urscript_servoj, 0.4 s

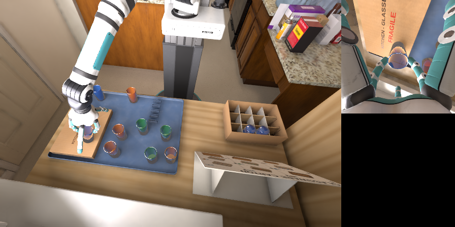R joints 25 66 60 -19 45 -61, 700 -364 931, 6 -29 -96, 67 72 -17, 158, tips 0 -118 127, 111 -36 129, 20 28 154, -69 95 129, -33 -10 154. Torso joints 806. Base. Camera 986 47 1552, -56 -6 -83, -14 99 2
servoj([0.4387, 1.1501, 1.0550, -0.3358, 0.7781, -1.0633])
rq_move(0)
set_thumb([0.000, -0.118, 0.127])
set_index([0.111, -0.036, 0.129])
set_middle([0.020, 0.028, 0.154])
set_ring([-0.069, 0.095, 0.129])
set_little([-0.033, -0.010, 0.154])
set_torso([0.806])
set_base([0.000, 0.000, 0.0000])

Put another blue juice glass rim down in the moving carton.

servoj([0.4780, 1.0697, 1.2263, -0.3499, 0.6870, -1.0707])
set_index([0.111, -0.036, 0.130])
set_middle([0.016, 0.025, 0.153])
set_little([-0.029, -0.008, 0.153])
set_base([0.000, 0.000, 0.0001])
